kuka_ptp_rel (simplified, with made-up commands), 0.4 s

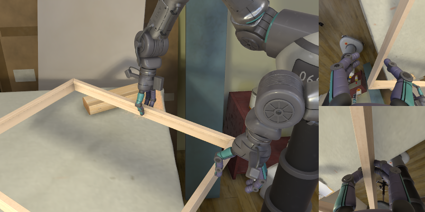R joints 142 9 -40 125 -108 28 -113, 263 -339 166, 22 4 -97, -96 -16 -23, 2, tips 0 -7 95, 8 6 96, -8 6 96. L joints 108 10 75 82 110 69 0, 368 -28 231, 8 -20 -98, 36 -91 22, 42, tips 0 27 96, 8 -26 97, -8 -26 97. Torso joints 492. Camera 726 118 630, -62 -54 -57, -66 75 0

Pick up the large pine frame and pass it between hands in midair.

R: PTP_REL {A1 -5.25, A2 -3.46, A3 3.36, A4 -9.88, A5 -7.15, A6 6.63, A7 2.71}
R: GRIP(0.0)
L: PTP_REL {A1 -0.94, A2 0.70, A3 -1.14, A4 0.62, A5 -1.87, A6 -3.13, A7 3.43}
L: GRIP(42.1)
